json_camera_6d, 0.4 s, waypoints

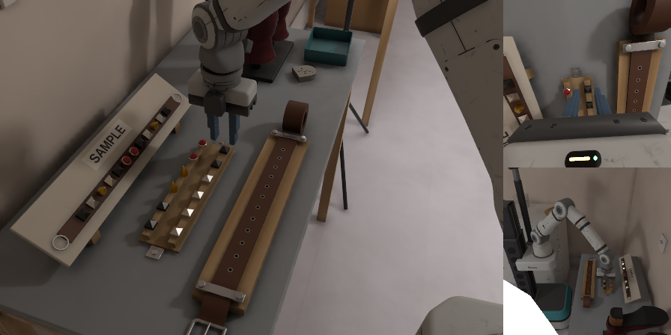R -52 -62 826, -2 71 70, 94 24 -23, 27. Camera 586, 1 -72 -70
{"arm": {"position": [-0.052, -0.062, 0.826], "rotation": [0.334, -0.656, 0.677, 0.942, 0.244, -0.229], "gripper": 0.027}}

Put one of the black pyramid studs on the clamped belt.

{"arm": {"position": [-0.052, -0.049, 0.833], "rotation": [0.333, -0.656, 0.677, 0.943, 0.243, -0.228], "gripper": 0.027}}
